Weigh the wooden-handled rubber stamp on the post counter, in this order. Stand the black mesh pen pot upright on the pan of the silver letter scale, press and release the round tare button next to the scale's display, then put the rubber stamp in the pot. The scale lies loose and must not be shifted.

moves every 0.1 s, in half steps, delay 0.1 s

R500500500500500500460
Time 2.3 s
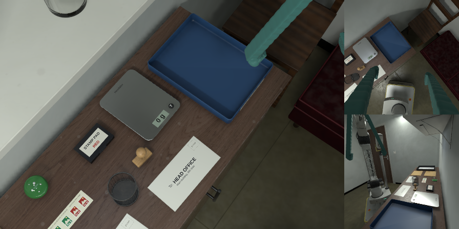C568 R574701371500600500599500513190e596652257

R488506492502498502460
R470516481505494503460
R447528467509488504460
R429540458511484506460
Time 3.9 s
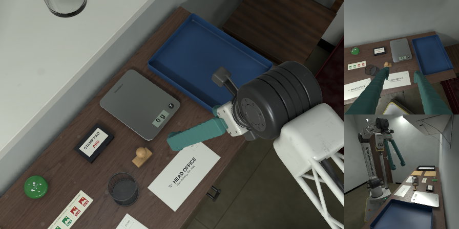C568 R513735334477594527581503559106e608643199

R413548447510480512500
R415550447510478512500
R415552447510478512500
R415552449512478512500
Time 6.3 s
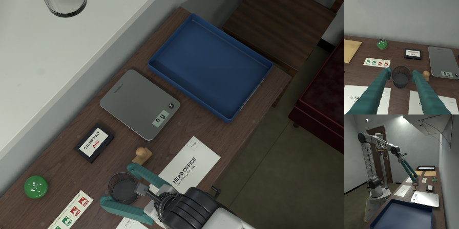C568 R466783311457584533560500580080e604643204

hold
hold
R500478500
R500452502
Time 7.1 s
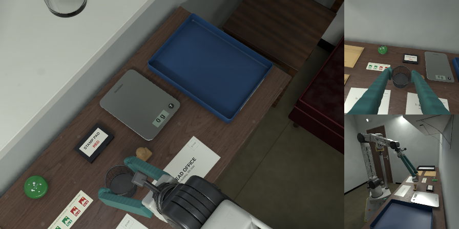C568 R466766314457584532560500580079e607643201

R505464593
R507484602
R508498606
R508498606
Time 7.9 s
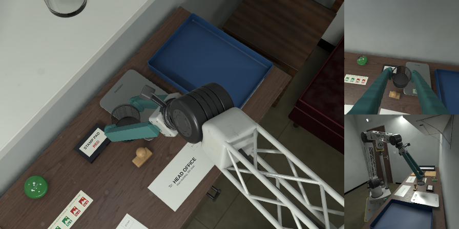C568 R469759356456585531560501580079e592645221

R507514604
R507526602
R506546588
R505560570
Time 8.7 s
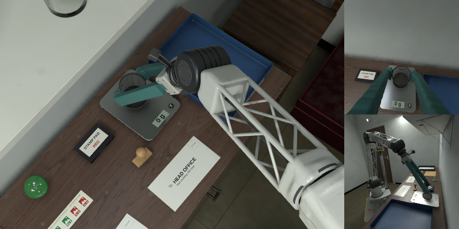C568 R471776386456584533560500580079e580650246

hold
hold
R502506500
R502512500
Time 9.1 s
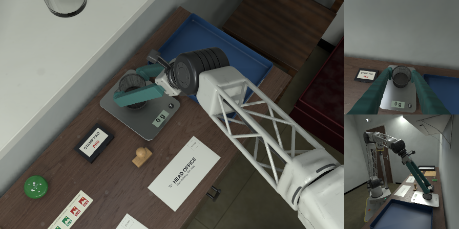C568 R471776386457584533560500580079e580650246

R500516500
R500514500500500500519
hold
hold
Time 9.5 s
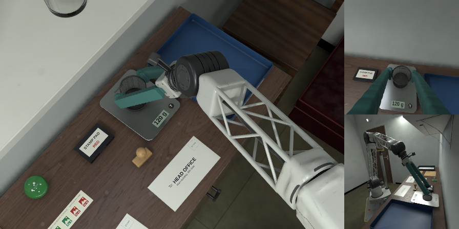C568 R471779386457584533560500580079e580651246

R500502500
hold
hold
hold
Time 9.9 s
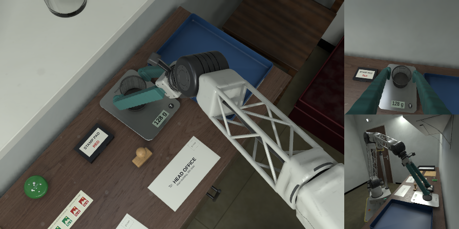C568 R471779386457584533560500580098e580651247

hold
hold
hold
R509480492
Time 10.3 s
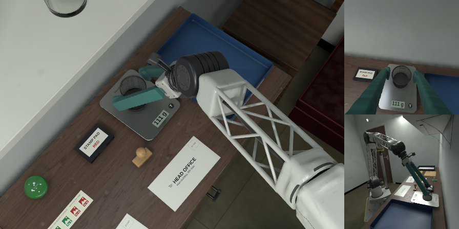C568 R471779386457584533560500580098e580651247

R519460484500500500460
R535446479500500500460
R545452481500500500460
R558468485498498502500
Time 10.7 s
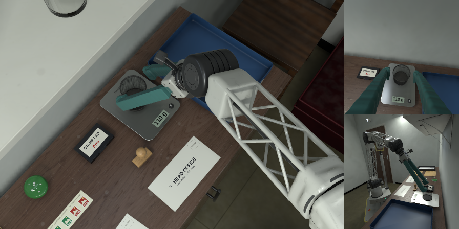C568 R478770382456584533560500580097e585648239

R569488489494496503460
R572512491493494503460
R566528492493494503460
R552546494493494503460
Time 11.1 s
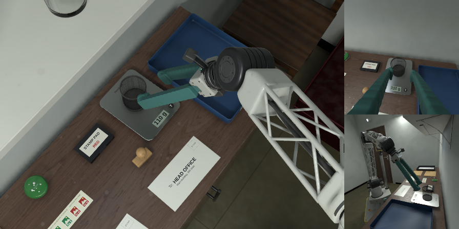C568 R492771380452583528557506582063e591647237

R536560497493496503460
R520564498492496501460
R512560498494496501460
R504550499496498501464
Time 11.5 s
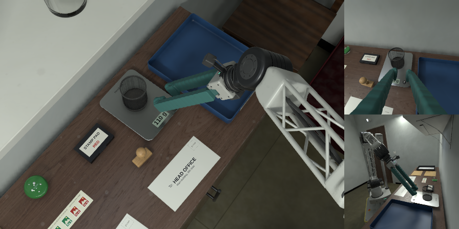C568 R497782380449583523554511583032e592648242

R502538500
R500520500
hold
hold
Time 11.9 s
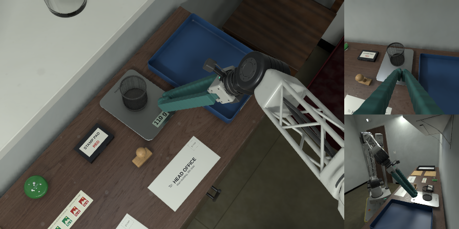C568 R498789379448583522554512583000e591649246

hold
R502514500
R502526500
R500530500
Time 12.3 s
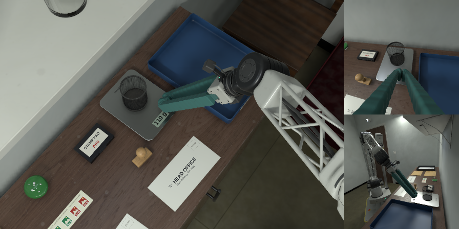C568 R498790379448583522554512583000e591649246

R500522500
R500518502
R500514500
hold
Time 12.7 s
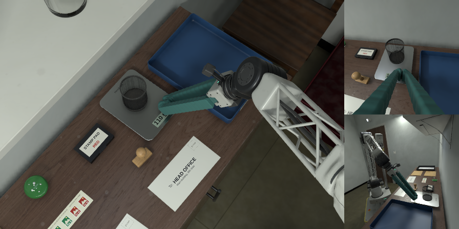C568 R498795380448583522554512583000e590650248

hold
R500482498
R499456494500500500540
R490430478504502497540
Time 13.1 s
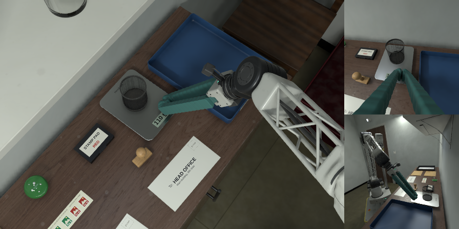C568 R498791379449583522554512583000e591649246

R480422457505504495540
R467432431507504495540
R460454416507506495540
R456472405507506495540
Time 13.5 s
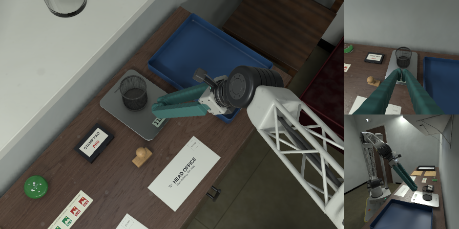C568 R492779369452584527557506582006e593646233

R455484401507506497540
R455496403504504497536
R458502406502502498500
R466504425
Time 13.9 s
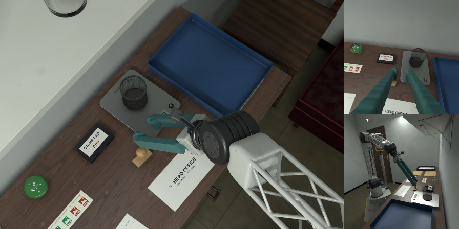C568 R483776348457584534561499579041e598644215

R476502446
R489504472
hold
hold
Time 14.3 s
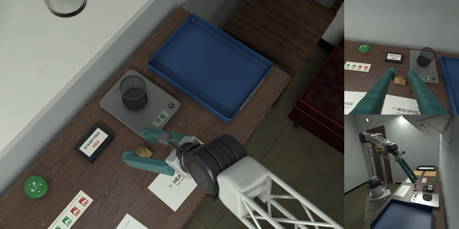C568 R479776338457584534561499579054e600643209

hold
R495520505
R491540508500500500460
R493546505500500500460
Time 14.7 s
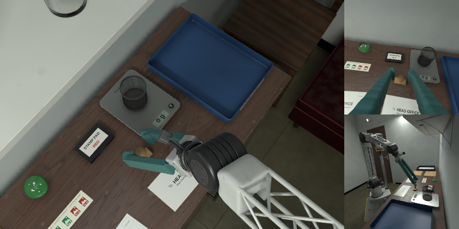C568 R477781339457584533561500579054e598643212

R498534500500500502460
R500520500
R500506502500500500460
R502500500500500498460
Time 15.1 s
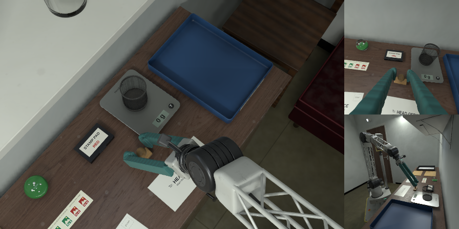C568 R477785339456584533561500579035e597644214

R502500500500500498465
hold
R500500500
hold
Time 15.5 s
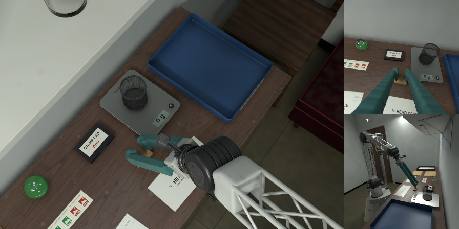C568 R477785339457584533561499579025e597644214

hold
hold
hold
R500474500
R498446502
